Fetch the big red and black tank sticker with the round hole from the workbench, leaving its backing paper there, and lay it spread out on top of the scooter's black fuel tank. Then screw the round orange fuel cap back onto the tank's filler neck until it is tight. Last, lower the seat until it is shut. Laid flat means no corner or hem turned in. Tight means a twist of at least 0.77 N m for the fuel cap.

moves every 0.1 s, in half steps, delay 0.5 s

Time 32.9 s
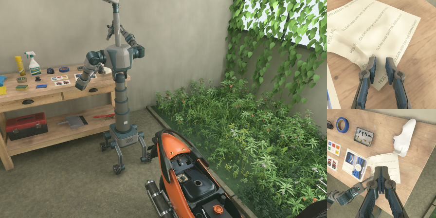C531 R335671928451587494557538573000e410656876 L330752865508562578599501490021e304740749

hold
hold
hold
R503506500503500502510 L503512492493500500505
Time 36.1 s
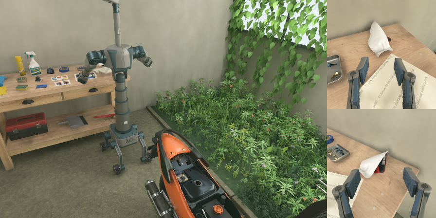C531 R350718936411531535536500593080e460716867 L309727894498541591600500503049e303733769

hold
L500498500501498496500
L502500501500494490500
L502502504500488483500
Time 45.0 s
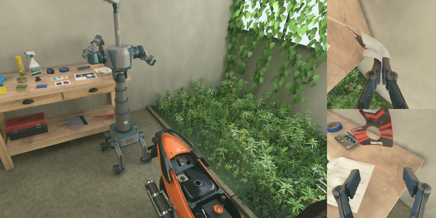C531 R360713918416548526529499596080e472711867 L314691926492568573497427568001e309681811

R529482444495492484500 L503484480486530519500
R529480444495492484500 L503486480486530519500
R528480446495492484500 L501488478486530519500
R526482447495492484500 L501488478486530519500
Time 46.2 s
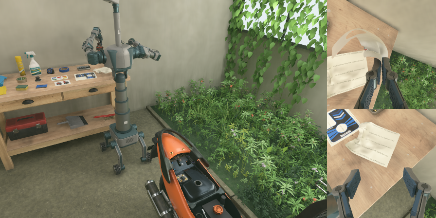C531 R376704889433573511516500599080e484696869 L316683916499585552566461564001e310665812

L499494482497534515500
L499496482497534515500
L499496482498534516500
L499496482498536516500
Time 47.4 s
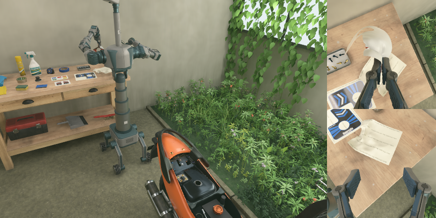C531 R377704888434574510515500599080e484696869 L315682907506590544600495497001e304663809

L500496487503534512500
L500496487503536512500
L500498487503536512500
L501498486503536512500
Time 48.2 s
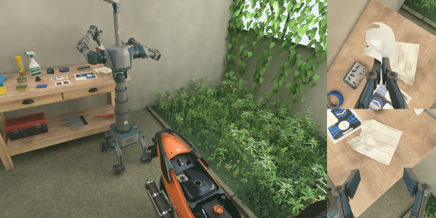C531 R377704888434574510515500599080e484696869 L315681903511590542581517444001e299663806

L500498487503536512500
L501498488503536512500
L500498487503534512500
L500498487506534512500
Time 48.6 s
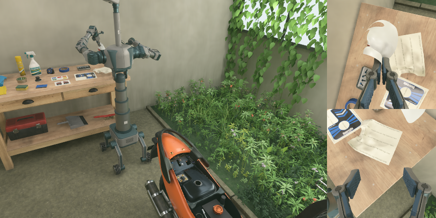C531 R377704888434574510515500599080e484696869 L315681901513590542564525427001e297664805

L499498484510534513500
L497498483514534511500
L497496483516534509500
L498496486518532509500
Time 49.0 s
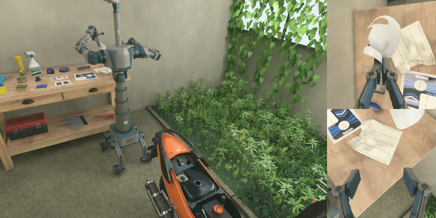C531 R377704888434574510515500599080e484696869 L315681899515590540536533413001e296664804

L498498486518532509500
L499498484518532509500
L499498484518532509500
L498498486518532509500
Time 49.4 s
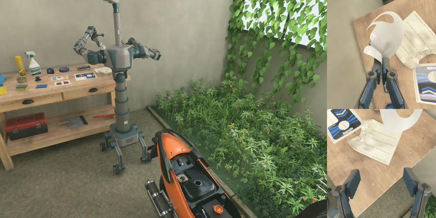C531 R377704888434574510515500599080e484696869 L315682896517588544514542410001e291667800

L498500486520532507500
L498500486523526502500
L500498487527520497500
L498500489530512490500
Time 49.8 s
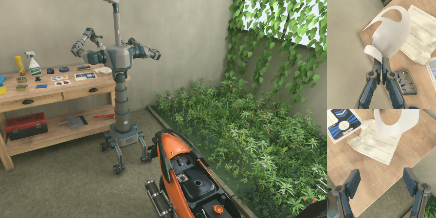C531 R377704888434574510515500599080e484696869 L315682894523583551489554417001e286672795

L497500490533508485500
L498500489535508483500
L498500489536508482500e495570464
L499502492533506482500
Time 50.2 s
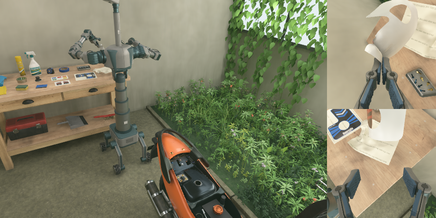C531 R377704888434574510515500599080e484696869 L315682892531575558471566430001e281678789

L499502492532506484500
L500498493524504488500
L499498494516502492500
hold
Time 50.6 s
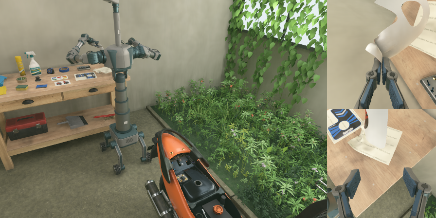C531 R377704888434574510515500599080e484696869 L314682890542556572474583451001e278691780

hold
L500498497
hold
hold
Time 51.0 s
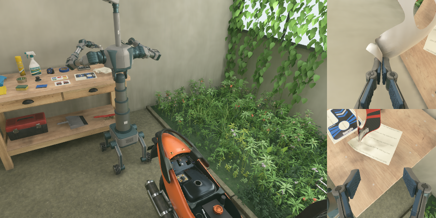C531 R376704888434574510515500599080e484696869 L314683889549536579481593469001e278700775

hold
L501498496503500500500
hold
L500498497
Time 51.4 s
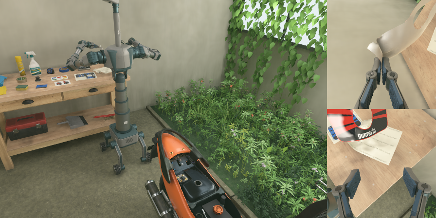C531 R377704888434574510515500599080e484696869 L314683889550534580482594471001e278701775

hold
hold
hold
hold
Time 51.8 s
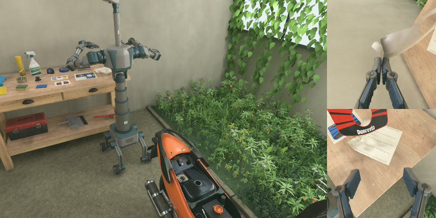C531 R377704888434574510515500599080e484696869 L314683889550534580482594472001e278701774

hold
hold
hold
hold
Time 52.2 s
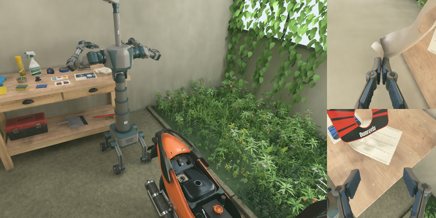C531 R377704888434574510515500599080e484696869 L314684889550534580482594472001e278701774

hold
hold
hold
hold
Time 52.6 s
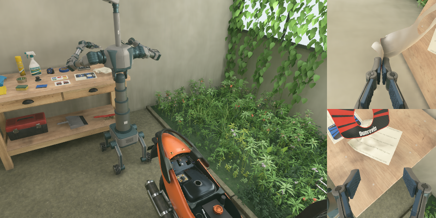C531 R377704888434574510515500599080e484696869 L314684889550534580482594472001e278701775

B499501499
B495505493
L501496496500500500500 B488513484
B481522473
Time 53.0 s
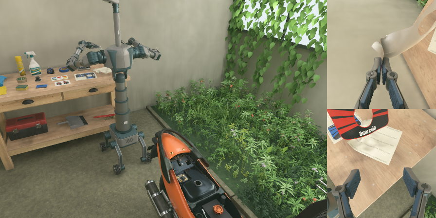C531 R377704888434574510515500599080e484696869 L314684889550534580482594472001e278701775

B474530462
L491494486 B467538453
B462543447
B459547441
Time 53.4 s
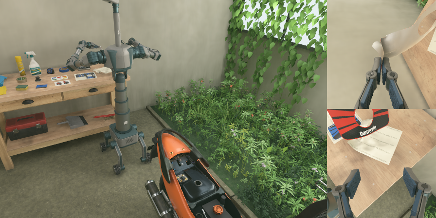C531 R378704887434574511517501599080e485696864 L316684889551534579481594472001e278701774

B457549438
B457551437
B458549438
B460546441
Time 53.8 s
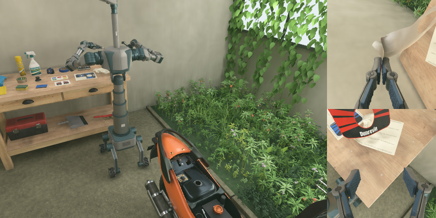C531 R390704868436574520530500595080e491697833 L328684878561534571478594474001e274701769

B463542447
B468536455
B474529464
B481521473
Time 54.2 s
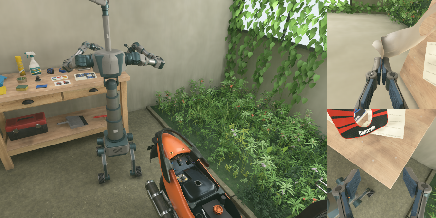C531 R399704844440574530545500589080e494697787 L340683864572534560474594479001e269701766

B489512484
B496504493
B495498493
B488495485
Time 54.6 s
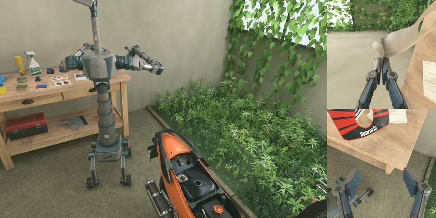C531 R404703821446574539558500581080e491696753 L349683850581533549471594483001e266701764

B480493476
B473492467
B465490458
B458488449
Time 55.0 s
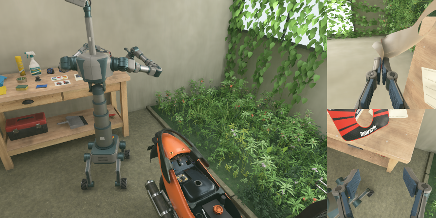C531 R405704815448575541562500578080e491696744 L351684846583533545471594484001e266701764

B452487442
B447485436
B442484430
B438483425
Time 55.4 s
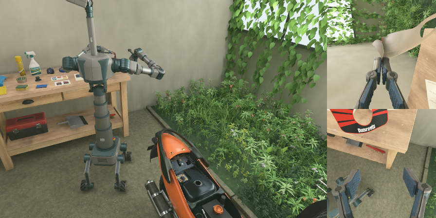C531 R420704802451574545568500573080e499696720 L369683837586534538469594487001e277701762

B436483422
B434483419
B433483418
B432482418
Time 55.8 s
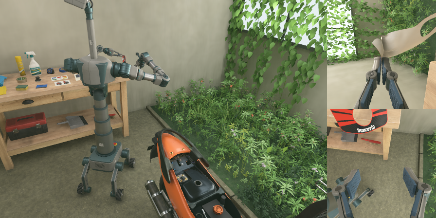C531 R445704769460574553580500560080e509696672 L401684813592534522467594492001e298701755

B432482418
B434483420
B437484423
B441484428
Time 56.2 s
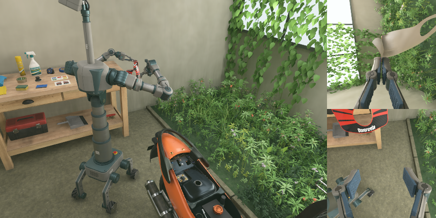C531 R469704720473574562592501539080e507696611 L437684773594534500466594500001e322701741

B445485433
B450486438
B456487445
B462489454
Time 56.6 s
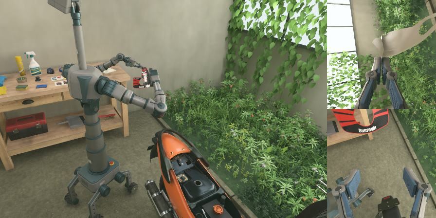C531 R479704665489574566599500516080e491697551 L461683724591534478467594508001e342701721

B468491462
B476493471
B484494480
B492497489
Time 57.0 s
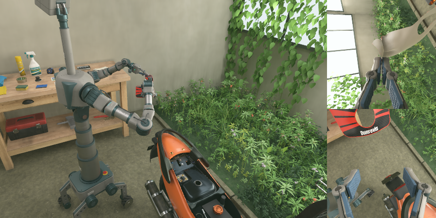C531 R478704616503574567600500495080e470697509 L473683678585534459470594515001e355701703

B498498496
B501493499
B501485500
B502477500
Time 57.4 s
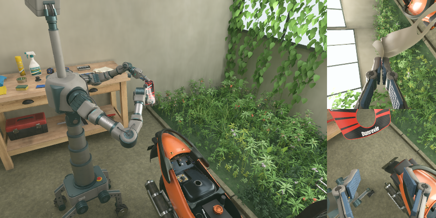C531 R474704596509574567599500486080e456697489 L474683658581534452471594518001e359701693

B502469499
B503462498
B503456497
B503450497
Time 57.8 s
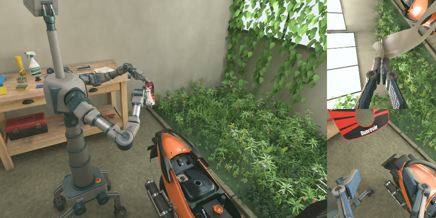C531 R474704594510575566599500485080e456696484 L476684656580533450472594517001e362701689

B503445497
B504440496
B504436496
B504433496
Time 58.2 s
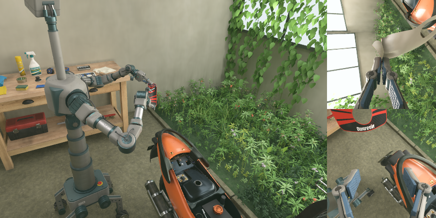C531 R483704581511575566599500484080e465696470 L484683643580533450472594518001e373701677

B504431495
B504428495
B505427495
B505428496
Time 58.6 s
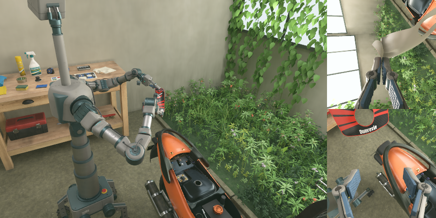C531 R498704560511574566599500483080e479696449 L500683622579533449472594518001e389701656

R500498497 B504429496
B504431495
B504434495
B504438496
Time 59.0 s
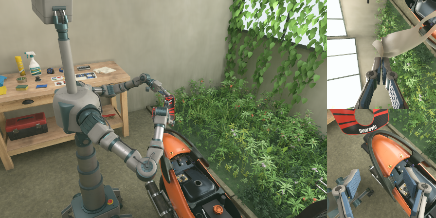C531 R516704533512574566598500482080e496696423 L519684595578534448472594519001e408701631

B503442497
B503448497
B503453497
B503460497
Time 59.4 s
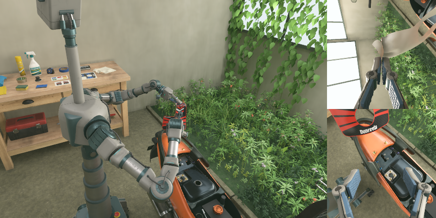C531 R534704506513574566598500480080e511696397 L538683568578534447472594519001e427701606

B502467498
B502474498
B501481499
B501489499
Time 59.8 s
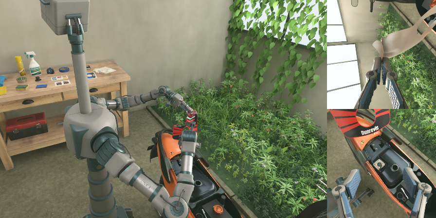C531 R548704484513574566598500479080e524696377 L552683546577534446472594520001e440701587

hold
hold
hold
hold
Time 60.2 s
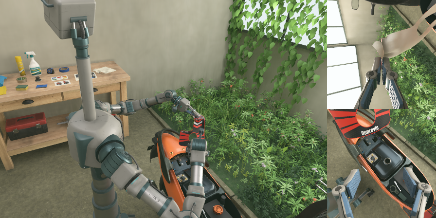C531 R555704472514574566598500479080e530697367 L560684535577534446472594520001e447701577

hold
hold
hold
hold
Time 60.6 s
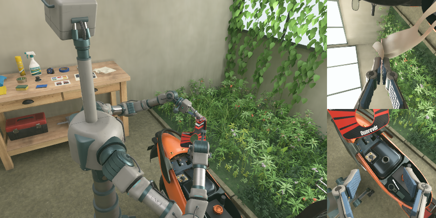C531 R556704472514574565598500479080e531697367 L560684534577534446473594519001e448701577

R496496502
hold
hold
hold
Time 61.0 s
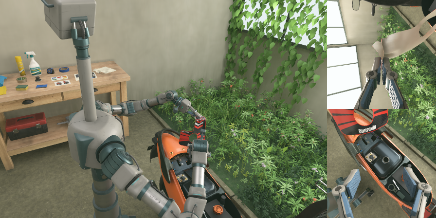C531 R556704471514574565598500479080e530696365 L561683534577534445473594520001e449701576

hold
hold
hold
hold
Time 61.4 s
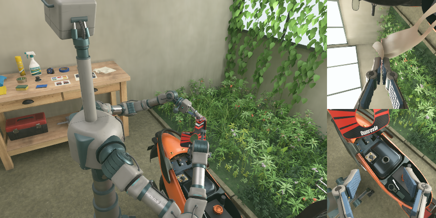C531 R556704471514574565598500479080e530696366 L561683533577534446473594520001e449701576

hold
hold
hold
hold
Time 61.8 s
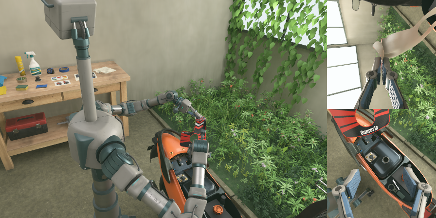C531 R556704471514574565598500479080e530696366 L561684533577534446473594520001e448701576

hold
hold
R496500505504500498500 L496498502
R496504509511498496500 L496502502
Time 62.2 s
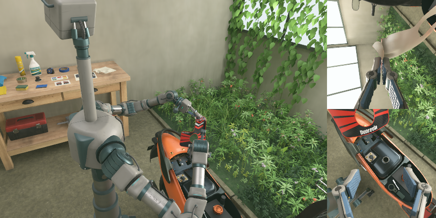C531 R556704472514574565598500479080e530696366 L561684533577534446473594520001e448701576

R494510515520496493500 L496506502
R493516520528496489500 L496510499
R491520523532496487500 L496512499
R491520526532496487500 L497512500
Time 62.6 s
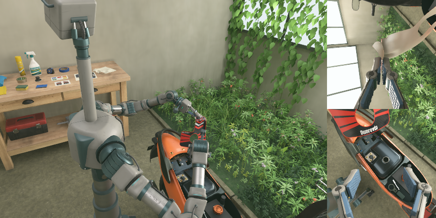C531 R556704472514574566598500479080e530697365 L561684534577534446473594520001e448701576

R491520526533494485500 L497512500
R491518526535494486500 L497512500
R491518526535494486500 L496512502
R489520524535494486500 L496512502
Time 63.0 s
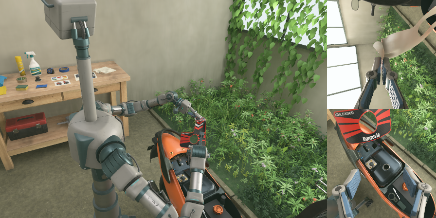C531 R555707475517562577598497481080e524701360 L561686534577534445473594520001e448702576

R489520524534496488500 L497512500
R489520524534496488500 L497512500502502501500
R489518524535494486500e479542519 L497512500
R492518524532496487500e453580543 L497512500
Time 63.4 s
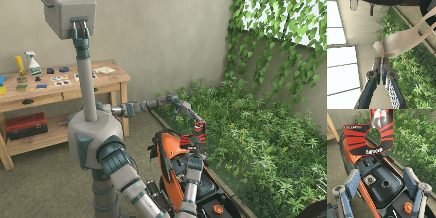C531 R554713481518536592598491484080e517709358 L561689534577534446473594520001e447704576

R493518522532496487500e420618571 L496512499
R490516520531496485500e407620588 L494510501
R491510516526498489500e427584578 L496506502
R494504511516498492500e457548555 L496502502
